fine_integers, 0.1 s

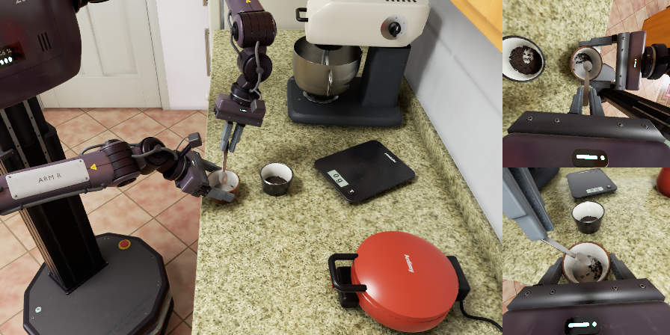R 453 226 35, 43 66 -62, 84 -54 0, 83. L 422 277 105, -6 -38 -92, -61 -72 34, 11. Camera 962 -299 762, -46 57 -68, 77 64 2
45251,22607,3487,-21958,-11947,-10710,8291,42184,27718,10510,26009,-8993,966,1134

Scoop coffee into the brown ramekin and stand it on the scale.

45244,22594,3519,-21941,-11938,-10723,7000,42232,27760,10766,26133,-8914,998,16
